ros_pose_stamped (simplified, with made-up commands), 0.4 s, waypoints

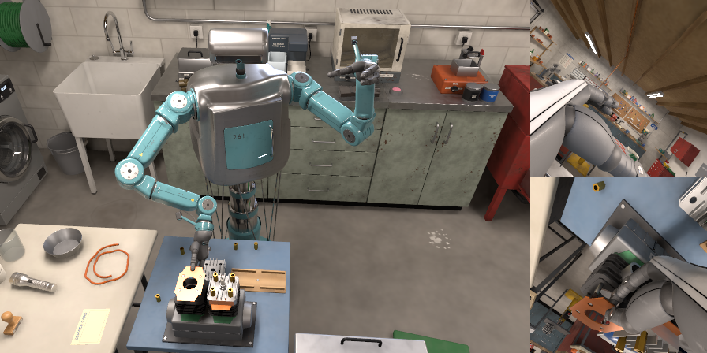R 520 -333 969, 90 -43 11, 13 1 -99, 0, tips 16 41 123, 22 52 124, 4 53 123. L 512 151 1552, 27 -96 5, -92 -28 -27, 96, tips 15 12 123, 21 -106 124, 4 -106 125. Base. Camera 1383 -418 2015, -73 28 -62, 36 93 0
right_pose: {position: {x: 0.5201, y: -0.3333, z: 0.9691}, orientation: {x: -0.337, y: 0.574, z: -0.619, w: 0.417}}
right_gripper: {position: 0.0000}
right_thumb: {thumb_x: 0.0155, thumb_y: 0.0414, thumb_z: 0.1232}
right_index: {index_x: 0.0219, index_y: 0.0518, index_z: 0.1239}
right_middle: {middle_x: 0.0044, middle_y: 0.0535, middle_z: 0.1234}
left_pose: {position: {x: 0.5119, y: 0.1514, z: 1.5520}, orientation: {x: 0.488, y: -0.485, z: 0.632, w: 0.356}}
left_gripper: {position: 0.0960}
left_thumb: {thumb_x: 0.0151, thumb_y: 0.0119, thumb_z: 0.1231}
left_index: {index_x: 0.0212, index_y: -0.1056, index_z: 0.1243}
left_middle: {middle_x: 0.0041, middle_y: -0.1061, middle_z: 0.1253}
base: {forward: 0.0000, left: 0.0000, turn_left: 0.000}

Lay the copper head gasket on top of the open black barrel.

right_pose: {position: {x: 0.5196, y: -0.3335, z: 0.9586}, orientation: {x: -0.337, y: 0.574, z: -0.619, w: 0.417}}
right_gripper: {position: 0.0004}
right_thumb: {thumb_x: 0.0193, thumb_y: 0.0636, thumb_z: 0.1132}
right_index: {index_x: 0.0199, index_y: 0.0388, index_z: 0.1174}
right_middle: {middle_x: 0.0049, middle_y: 0.0483, middle_z: 0.1208}
left_pose: {position: {x: 0.5115, y: 0.1512, z: 1.5523}, orientation: {x: 0.488, y: -0.485, z: 0.633, w: 0.356}}
base: {forward: -0.0003, left: 0.0004, turn_left: 0.000}
